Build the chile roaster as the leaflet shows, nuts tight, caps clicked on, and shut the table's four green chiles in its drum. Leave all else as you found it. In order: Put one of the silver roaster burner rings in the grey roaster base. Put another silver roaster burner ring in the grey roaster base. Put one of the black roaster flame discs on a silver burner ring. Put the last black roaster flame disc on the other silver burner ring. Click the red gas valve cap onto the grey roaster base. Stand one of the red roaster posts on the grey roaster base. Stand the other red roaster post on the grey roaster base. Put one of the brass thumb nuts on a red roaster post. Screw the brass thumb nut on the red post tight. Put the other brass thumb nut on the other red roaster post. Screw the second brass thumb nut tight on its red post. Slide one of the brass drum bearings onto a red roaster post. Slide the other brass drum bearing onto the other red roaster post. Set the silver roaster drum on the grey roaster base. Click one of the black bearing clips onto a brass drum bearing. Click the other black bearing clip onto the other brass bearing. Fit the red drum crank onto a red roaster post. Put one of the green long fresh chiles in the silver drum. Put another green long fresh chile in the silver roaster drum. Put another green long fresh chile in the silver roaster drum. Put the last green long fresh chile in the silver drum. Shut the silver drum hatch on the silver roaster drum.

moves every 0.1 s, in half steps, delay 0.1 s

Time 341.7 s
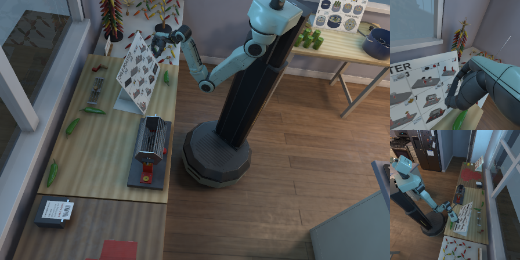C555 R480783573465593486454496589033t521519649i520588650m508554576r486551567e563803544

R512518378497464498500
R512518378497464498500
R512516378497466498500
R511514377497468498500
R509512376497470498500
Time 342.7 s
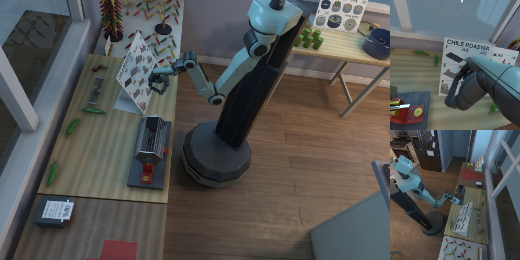C555 R487790505483593468412500548033t521519649i520588650m508554576r486551567e574809524

R504508373499472497500
R504512376499470497500
R503518391501466498500
R501520410502466501500
R500520444501472503500
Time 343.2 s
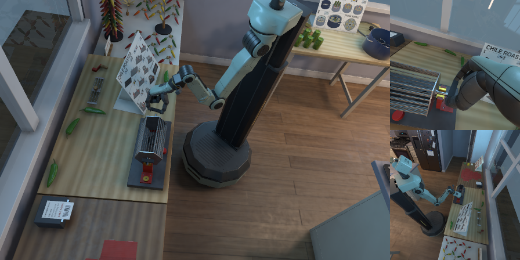C555 R488794473494594467402501520033t521519649i520588650m508554576r486551567e572807514

R501516475499480502500
R500510493499490502500
R499504497499496502500
hold
R498500499
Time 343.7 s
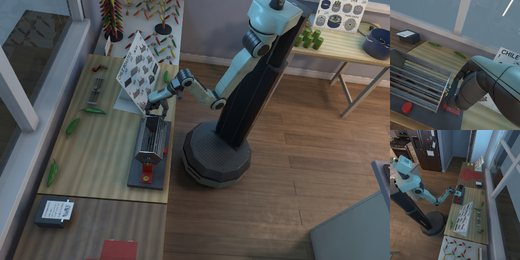C555 R489797468497594467400499508033t521519649i520588650m508554576r486551567e574807514

hold
hold
hold
R497504501494498499500
R495508501491498499500
R496510502494498499500
